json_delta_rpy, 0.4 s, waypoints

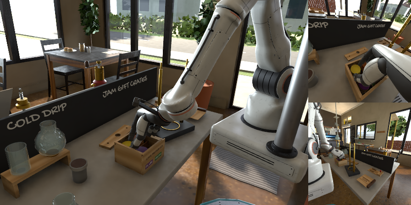R 359 426 857, 28 33 -90, 82 -58 4, 19, tips 21 39 176, 21 94 178, 9 64 89, -15 61 79, -31 60 72. Base. Camera -212 884 1322, 66 -65 -38, -69 -72 4

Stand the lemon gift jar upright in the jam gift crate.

{"arm": {"position": {"x": 0.4, "y": -0.1, "z": -0.7}, "grip": 0.15, "thumb": {"thumb_x": 0.0, "thumb_y": -1.1, "thumb_z": 0.0}, "index": {"index_x": 0.0, "index_y": 1.1, "index_z": 0.0}, "middle": {"middle_x": 0.0, "middle_y": 0.0, "middle_z": -0.1}, "ring": {"ring_x": -0.3, "ring_y": 0.5, "ring_z": -0.4}, "little": {"little_x": 0.7, "little_y": -0.1, "little_z": 0.0}}}
